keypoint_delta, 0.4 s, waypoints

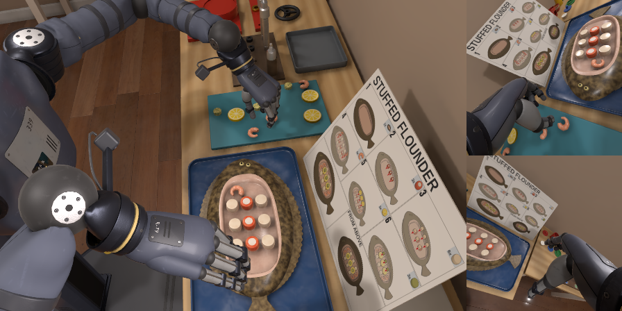R -107 514 226, 0 100 0, 100 0 0, 96, tips 15 -12 123, 21 106 124, 4 106 125, -13 107 122, -28 104 102. L -13 731 692, -1 100 0, -75 0 66, 23, tips 15 -20 124, 15 -73 125, 6 -43 74, -10 -40 66, -21 -39 59. Base. Camera 824, -9 78 62, 99 11 0

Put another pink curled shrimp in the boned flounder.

R500500500 L519508547497501482506501517t500500500i500500500m500500500l500500500
